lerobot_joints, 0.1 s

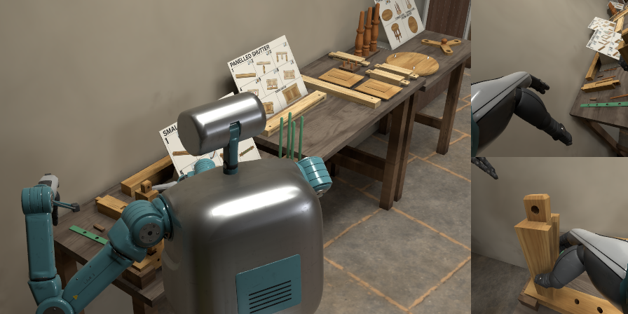R joints 46 10 -56 118 38 -70 65, 378 135 204, -30 63 -71, 90 43 0, 49, tips 15 14 124, 21 78 125, 4 78 126. L joints 2 47 63 138 85 -91 2, 360 405 351, 41 -10 -91, -88 23 -42, 96, tips 15 12 123, 21 -106 124, 4 -106 125. Torso joints 272. Base. Camera -1162 591 1387, 77 -37 -52, -44 -90 0
{"right_j1.pos": 46.1, "right_j2.pos": 10.5, "right_j3.pos": -55.5, "right_j4.pos": 118.5, "right_j5.pos": 37.8, "right_j6.pos": -69.9, "right_j7.pos": 65.5, "right_grip.pos": 51, "right_thumb_x.pos": 15.2, "right_thumb_y.pos": 14.3, "right_thumb_z.pos": 124.3, "right_index_x.pos": 21.2, "right_index_y.pos": 77.9, "right_index_z.pos": 125.2, "right_middle_x.pos": 4.1, "right_middle_y.pos": 78.4, "right_middle_z.pos": 125.6, "left_j1.pos": 1.9, "left_j2.pos": 47.4, "left_j3.pos": 62.6, "left_j4.pos": 138.5, "left_j5.pos": 84.9, "left_j6.pos": -91.5, "left_j7.pos": 2.2, "left_grip.pos": 100, "left_thumb_x.pos": 15.2, "left_thumb_y.pos": 12.0, "left_thumb_z.pos": 123.1, "left_index_x.pos": 21.2, "left_index_y.pos": -105.7, "left_index_z.pos": 124.2, "left_middle_x.pos": 4.1, "left_middle_y.pos": -106.2, "left_middle_z.pos": 125.3, "t1.pos": 272.0, "forward.pos": 0.0, "left.pos": 0.0, "turn_left.pos": 0.0}

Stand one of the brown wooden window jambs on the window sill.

{"right_j1.pos": 46.0, "right_j2.pos": 10.9, "right_j3.pos": -55.7, "right_j4.pos": 118.3, "right_j5.pos": 38.1, "right_j6.pos": -69.2, "right_j7.pos": 64.5, "right_grip.pos": 36, "right_thumb_x.pos": 18.0, "right_thumb_y.pos": 45.7, "right_thumb_z.pos": 116.8, "right_index_x.pos": 20.2, "right_index_y.pos": 58.0, "right_index_z.pos": 121.1, "right_middle_x.pos": 4.8, "right_middle_y.pos": 66.5, "right_middle_z.pos": 123.0, "left_j1.pos": 1.9, "left_j2.pos": 47.4, "left_j3.pos": 62.6, "left_j4.pos": 138.5, "left_j5.pos": 84.9, "left_j6.pos": -91.5, "left_j7.pos": 2.2, "left_grip.pos": 100, "left_thumb_x.pos": 15.2, "left_thumb_y.pos": 12.0, "left_thumb_z.pos": 123.1, "left_index_x.pos": 21.2, "left_index_y.pos": -105.7, "left_index_z.pos": 124.2, "left_middle_x.pos": 4.1, "left_middle_y.pos": -106.2, "left_middle_z.pos": 125.3, "t1.pos": 272.1, "forward.pos": -0.1, "left.pos": 0.0, "turn_left.pos": 0.0}
